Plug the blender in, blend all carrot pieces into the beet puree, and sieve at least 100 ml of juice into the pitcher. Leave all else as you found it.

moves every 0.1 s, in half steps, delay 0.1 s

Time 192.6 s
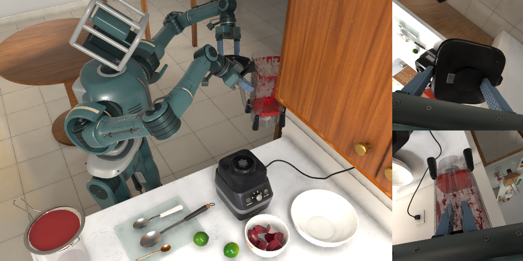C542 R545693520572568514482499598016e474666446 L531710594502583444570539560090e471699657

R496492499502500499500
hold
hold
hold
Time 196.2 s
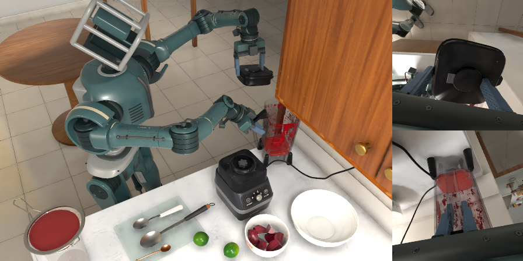C542 R562752528573567509489499599016e487695459 L551710567507599488597496526090e505685632

L537500443518518489500
L539502436514514492500
L541502429509510494500
L543504420505506497500
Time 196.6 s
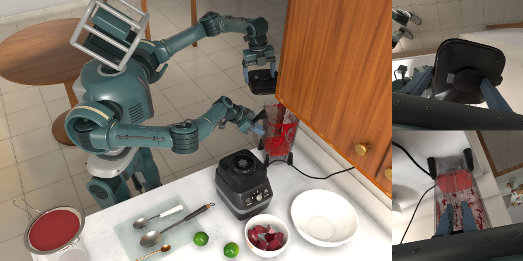C542 R562752528574566508489500599016e487695459 L559711553513599500598488512090e513681616

L542506417
L541508419
L537508428
L528506447
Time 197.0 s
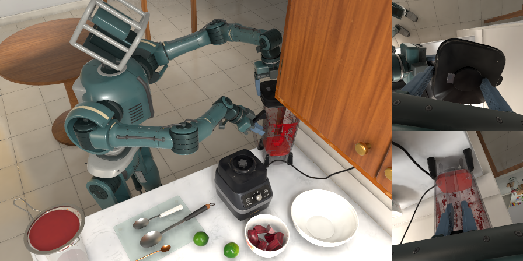C542 R562752528574566509489500599016e487695459 L568713536513599502599487510090e519679597

L518504466
L509502485
hold
hold
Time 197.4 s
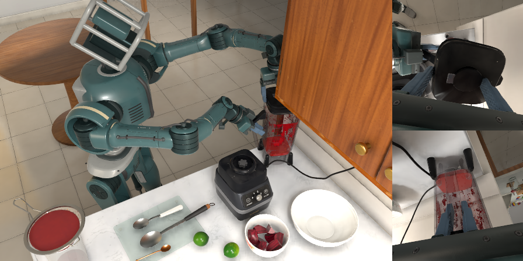C542 R562752528574566509489500599016e487695459 L572714529514599502599486510090e520679586

hold
hold
hold
hold
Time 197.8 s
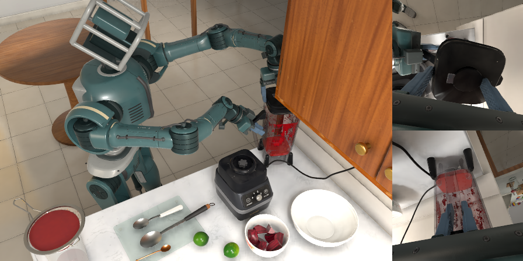C542 R562752528574566509489500599016e487695459 L572714529514599501599486510090e520679587

hold
hold
hold
hold
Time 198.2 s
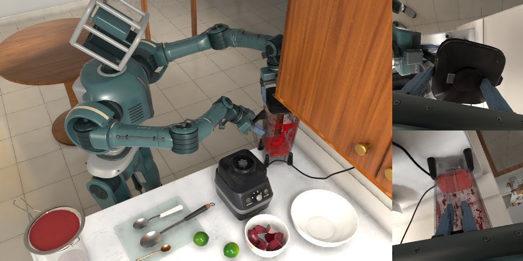C542 R562752528574566509489500599016e487695459 L572714529514599501599486510090e520679587

hold
hold
hold
hold
